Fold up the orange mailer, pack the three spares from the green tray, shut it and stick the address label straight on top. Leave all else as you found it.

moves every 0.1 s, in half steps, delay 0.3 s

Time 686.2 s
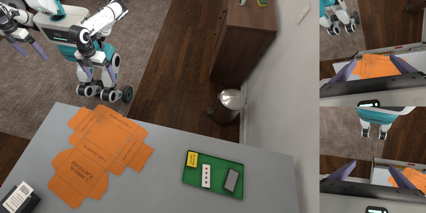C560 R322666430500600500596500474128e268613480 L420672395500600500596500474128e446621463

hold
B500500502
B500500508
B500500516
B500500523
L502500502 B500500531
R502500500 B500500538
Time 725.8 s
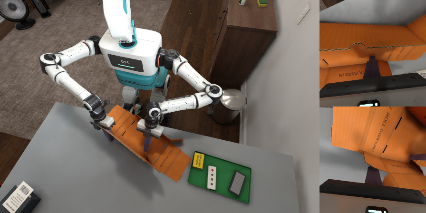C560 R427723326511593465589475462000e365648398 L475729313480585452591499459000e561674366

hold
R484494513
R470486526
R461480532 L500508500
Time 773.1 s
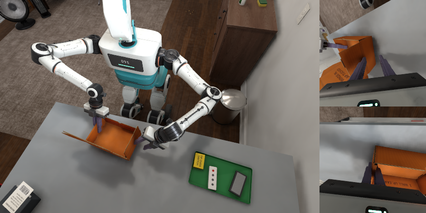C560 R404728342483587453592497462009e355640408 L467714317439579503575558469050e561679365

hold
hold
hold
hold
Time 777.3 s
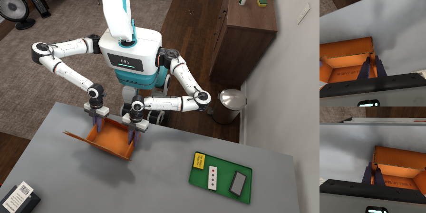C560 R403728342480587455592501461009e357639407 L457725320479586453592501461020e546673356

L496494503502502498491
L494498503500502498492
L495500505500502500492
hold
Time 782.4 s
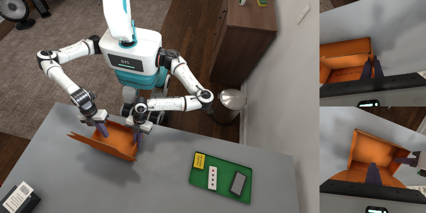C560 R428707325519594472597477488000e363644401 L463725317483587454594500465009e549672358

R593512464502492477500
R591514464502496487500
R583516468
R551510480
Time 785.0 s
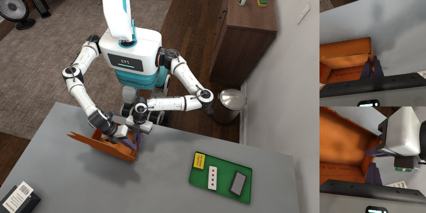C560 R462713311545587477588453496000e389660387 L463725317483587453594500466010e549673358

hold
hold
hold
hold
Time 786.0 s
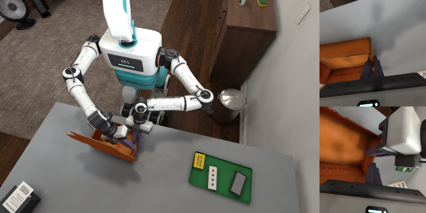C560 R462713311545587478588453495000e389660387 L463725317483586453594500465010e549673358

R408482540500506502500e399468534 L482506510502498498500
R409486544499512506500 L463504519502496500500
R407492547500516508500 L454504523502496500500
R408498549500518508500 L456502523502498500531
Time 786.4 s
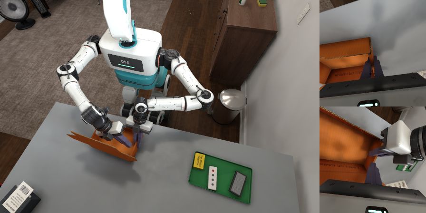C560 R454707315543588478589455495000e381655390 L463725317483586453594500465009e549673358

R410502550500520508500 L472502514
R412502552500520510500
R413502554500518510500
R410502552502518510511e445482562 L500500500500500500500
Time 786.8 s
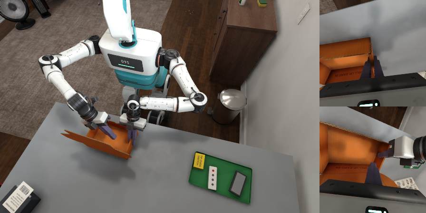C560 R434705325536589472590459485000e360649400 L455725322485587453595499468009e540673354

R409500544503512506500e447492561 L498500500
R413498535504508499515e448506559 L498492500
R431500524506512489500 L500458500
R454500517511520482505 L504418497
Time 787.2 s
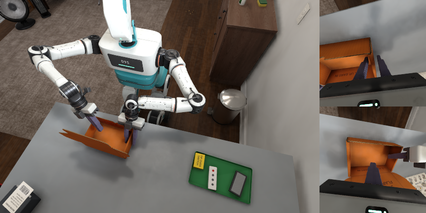C560 R415706336525591467589465472000e346645413 L453726322485587453595500468041e539673353

R466498515512524479500 L517406495504498499500e503452506
R466498513512526477504 L535416491508498498503e514454511
R463498511514526477500 L564448483509498496500
R463498509514524477505 L587480477509496496507
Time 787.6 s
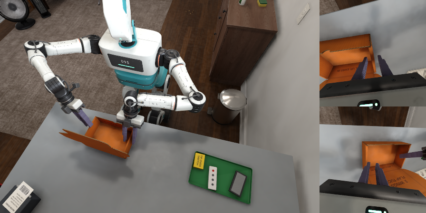C560 R400705342529590468583460461020e336648424 L454716322484587453595500468040e538669353

R466494505512524477500 L599500473510496498500
R463494499512526477504 L601506472510498498506
R464496493512526477500 L601508472509498496500
R465496488512526477505 L601508472509496496505
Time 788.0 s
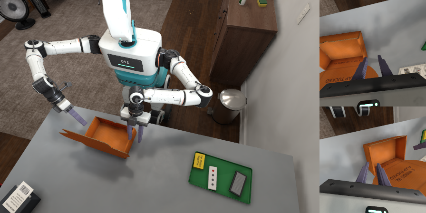C560 R392705345538587470566452443029e331653431 L466704319487590458595500470046e547663357

R466492484512526477500 L599506473509496496500e550506537
R468492480512524477504 L599506473507496497505e541502535
R469492476512524477500 L599506473507496497500e537504534
R470492473512526479505 L601506472509496496505e530504529
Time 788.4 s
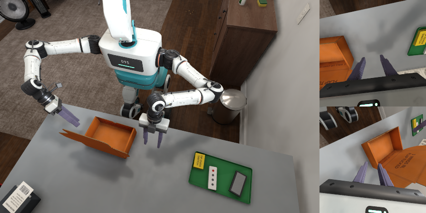C560 R384703343547583469544448427038e328656435 L488705313489593465596501472057e561667366

R472492471510526480500 L601506472509498496500
R472492471510526478504 L601508472509498496500
R472492471512526475500 L599508473507496497500
R472490473512526477505 L599506473507496497500
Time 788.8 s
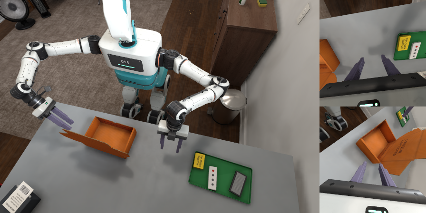C560 R377701338555577467520450416047e328659434 L510707307492595471597501474067e569668373

R472492473512524477500 L601504472507498497500
R472492471510524478505 L593504474
R470492471510526478500 L556504483502498498500
R470490471512526477504 L517502495
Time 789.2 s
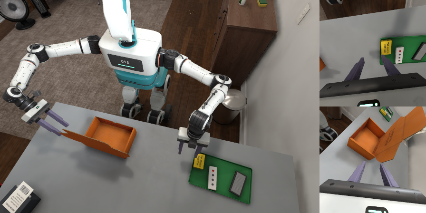C560 R371699332561570462494456410056e328661433 L532708301494597478597501476067e572669376

R468490472512526477500
R470492471512526477505e504502491
R470492471512526477500e506498487 L500500500
R470492471510524480500
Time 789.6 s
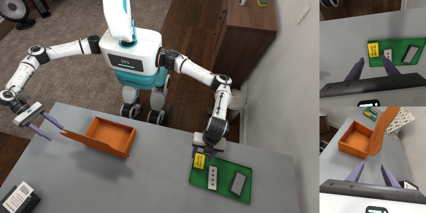C560 R364697326565562456471467410065e329663430 L545709297495598480597501477067e573669377

R482496483506514489500
R495498495
hold
hold
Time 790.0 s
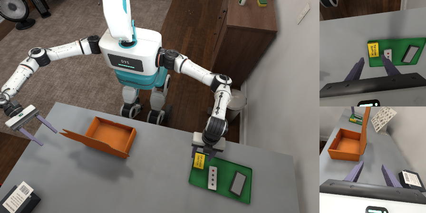C560 R358696320566556449450482416070e330663427 L545709297495598480597500477067e573669377

L505530495500504500500
L509562492500506500500
L509576494500506500500
L504570497500506500500
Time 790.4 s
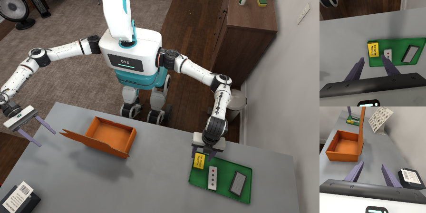C560 R357695319565555448448483416070e330663427 L545709297495598480597500477067e573669377

L500556500500504500500
Re500500500 L500542500e505502507
L500522500
hold
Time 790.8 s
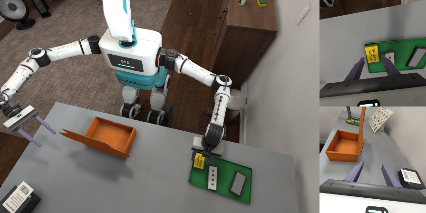C560 R357695319565555448448483416070e330663427 L546723296494598480596500473067e574673379

hold
L500500500500500500497
hold
hold
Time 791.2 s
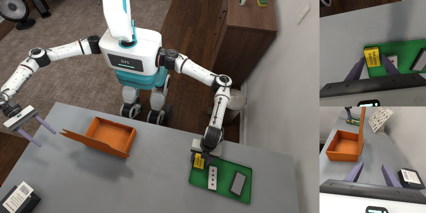C560 R357695319565555448448483416070e330663427 L546729296494598480596500472067e575673380

L500500500500500500497
hold
L500500500500500500497
hold
L500500500500500500497
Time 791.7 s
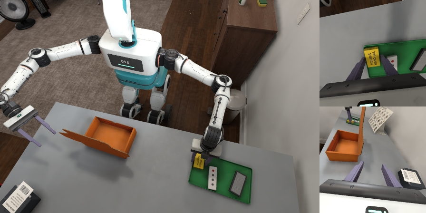C560 R357695319565555448448483416070e330663427 L546729296494598480596500472060e575673380

hold
L500498500500500500497
hold
L500500500500500500497
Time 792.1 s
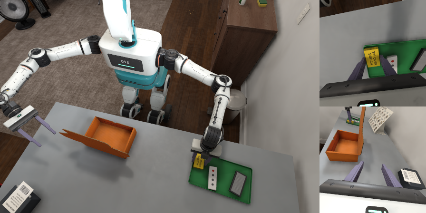C560 R357695319565555448448483416070e330663427 L546729296494598480596500472054e575673380

hold
L500500500500500500497
hold
hold
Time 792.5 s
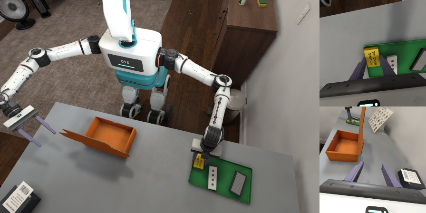C560 R357695319565555448448483416070e330663427 L546729296494598480596500472050e575673380

L500500500500500500497
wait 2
L489500504
L477500509
L471500510
L471500510
L471500510
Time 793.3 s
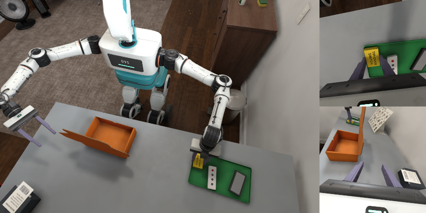C560 R357695319565555448448483416070e330663427 L544729297494598480596500472049e575673380

L473500509
L483500505
hold
hold
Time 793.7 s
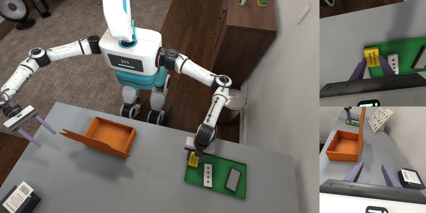C560 R357695319565555448448483416070e330663427 L538729299495598480596500472049e575673379

L502486500
L502466500
L502434500
L494412501
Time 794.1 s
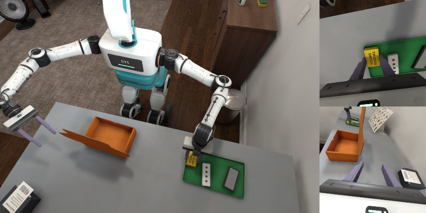C560 R357695319565555448448483416070e330663427 L537728299494598480596500472049e575673379

L469414508
L441432513
L418462518500502500500e475480474
L404486521
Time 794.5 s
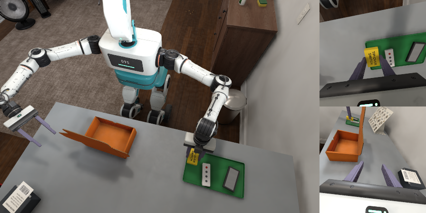C560 R357695319565555448448483416070e330663427 L536713300494598480596500472049e573671377

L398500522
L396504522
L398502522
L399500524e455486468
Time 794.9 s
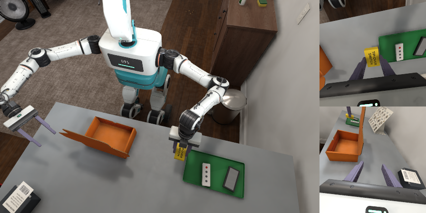C560 R357695319565555448448483416070e330663427 L518706304494598480596500471049e568667372

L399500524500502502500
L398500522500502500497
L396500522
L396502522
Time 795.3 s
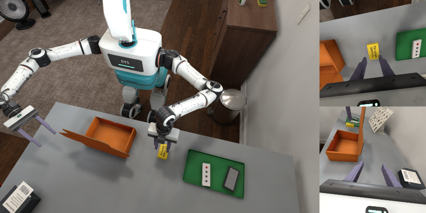C560 R357695319565555448448483416070e330663427 L495707309494598480596500471046e558665364

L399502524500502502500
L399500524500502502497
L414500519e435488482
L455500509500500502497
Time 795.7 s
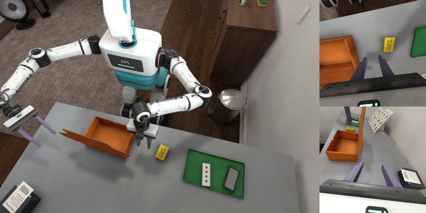C560 R357695319565555448448483416070e330663427 L473707313495598480596499471043e544663356

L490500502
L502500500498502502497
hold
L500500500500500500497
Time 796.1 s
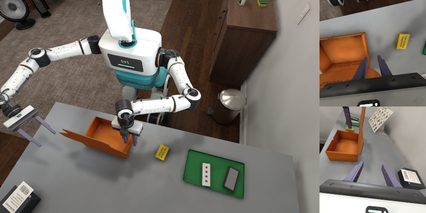C560 R357695319565555448448483416070e330663427 L458707317494598480596500470038e531661352

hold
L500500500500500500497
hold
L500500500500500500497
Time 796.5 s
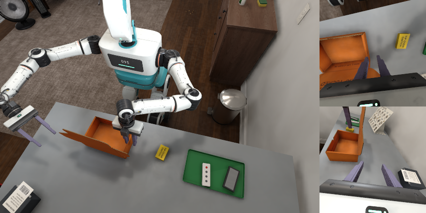C560 R357695319565555448448483416070e330663427 L459707317493598480595500470032e532662352

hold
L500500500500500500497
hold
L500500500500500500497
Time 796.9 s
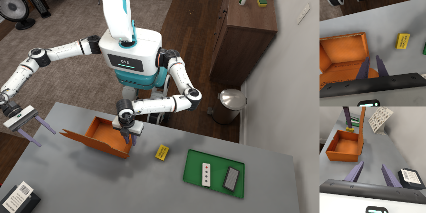C560 R357695319565555448448483416070e330663427 L459707317493598480595500470026e532662352

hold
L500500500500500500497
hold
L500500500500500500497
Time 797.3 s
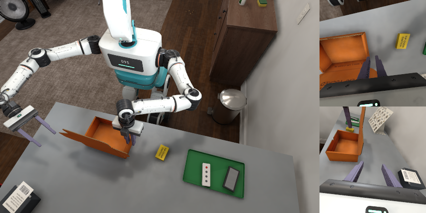C560 R357695319565555448448483416070e330663427 L459707317493598480595500470020e532662352

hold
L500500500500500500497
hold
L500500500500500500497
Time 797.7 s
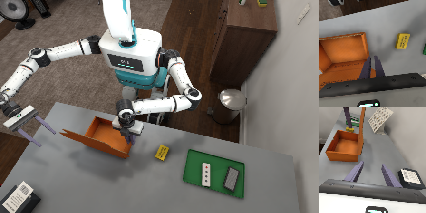C560 R357695319565555448448483416070e330663427 L459707317493598480595500470014e532662352

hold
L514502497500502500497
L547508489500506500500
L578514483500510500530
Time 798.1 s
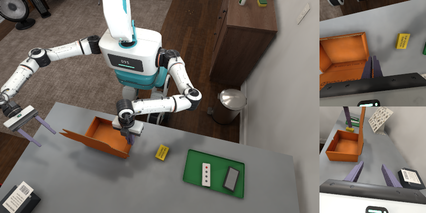C560 R357695319565555448448483416070e330663427 L459707317493598480595500470006e532662352

L588516481500510500500
L588516481500510500540
L586516481502510500540
L586516481502510498540e557506532
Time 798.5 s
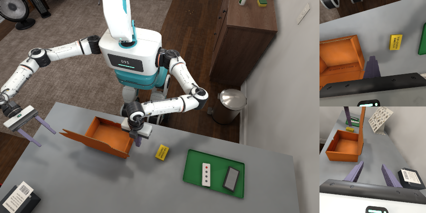C560 R357695319565555448448483416070e330663427 L470709314492598480594500465000e540664354

L586514481500510498530
L574512484500508500500
L541508492
hold
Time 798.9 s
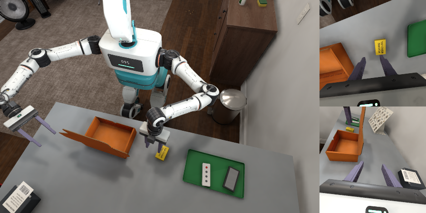C560 R357695319565555448448483416070e330664427 L489712310491598481591500458064e554667361

hold
hold
L500528500
L502556498
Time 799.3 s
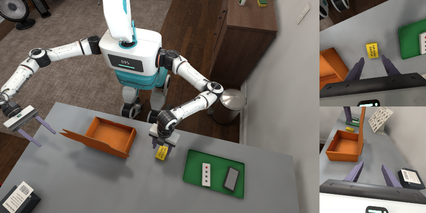C560 R357695319565555448448483416070e330664427 L497714308490598482589501455066e560669365

L502570500
L500566500500498500500
L500554500
L500540500
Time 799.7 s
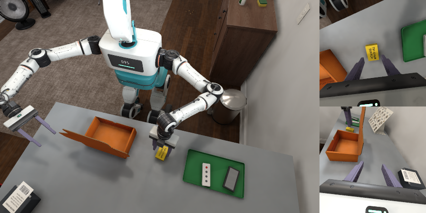C560 R357695319565555448448483416070e330664427 L497721308491598482590500455066e561671365

L500520500
L500506500
L500500500
L500500500500500500497
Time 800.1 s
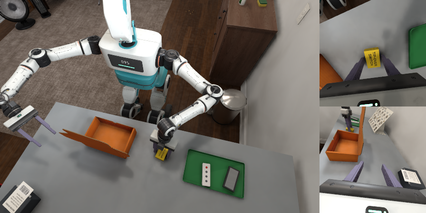C560 R357695319565555448448483416070e330664427 L497732308491598482590500456066e562675366

hold
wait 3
L500500500500500500497
hold
L500500500500500500497
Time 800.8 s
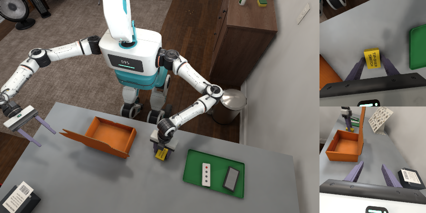C560 R357695319565555448448483416070e330664427 L497732308491598482590500456063e562675366

hold
L500500500500500500497
hold
L500500500500500500497
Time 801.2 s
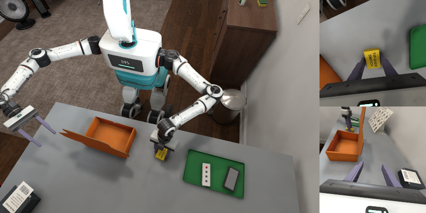C560 R357695319565555448448483416070e330664427 L497732308491598482590500456057e562675366

hold
L500500500500500500497
hold
L500500500500500500497
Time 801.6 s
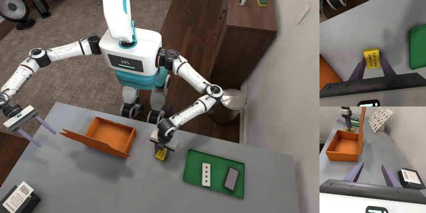C560 R357695319565555448448483416070e330664427 L497732308491598482590500456051e562675366

hold
hold
L500500500500500500497
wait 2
L500486500
L500466500
L498432500e493472495
L492408502e486462491
L467410508500498500500
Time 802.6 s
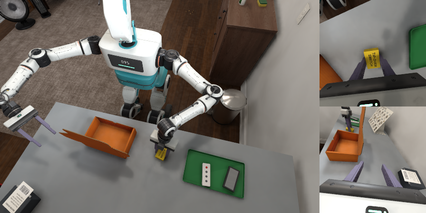C560 R357695319565555448448483416070e330664427 L497731308491598482590500456049e562675366

L438434514500496500500
L412464519500496498500
L398488522500496498500
L392498523500496500500
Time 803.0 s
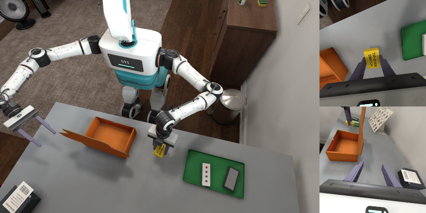C560 R357695319565555448448483416070e330663427 L494714309491598481590500457049e559669364

L392500523500494502500e423486470
L393500525e420484475
L393500525500496500500e412484478
L394500523500496500500
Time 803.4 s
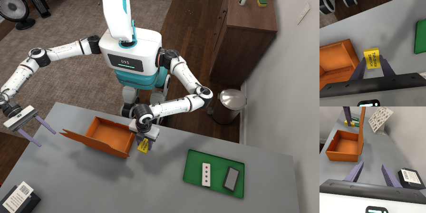C560 R357695319565555448448483416070e330663427 L473709313492598481591499460049e543665356

L394500523498496502500
L395500525498496502500
L393500525500496500500
L392500523500496500500
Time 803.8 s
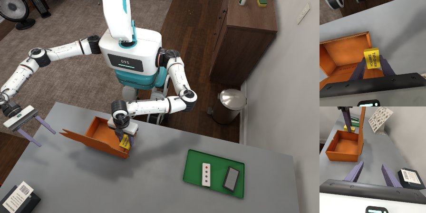C560 R357695319565555448448483416070e330663427 L449709319493598481593499463049e524662351

L392500523498496502500e398488518
L394498523498496502500e401488527
L402498521e405492533
L440500514e443494523
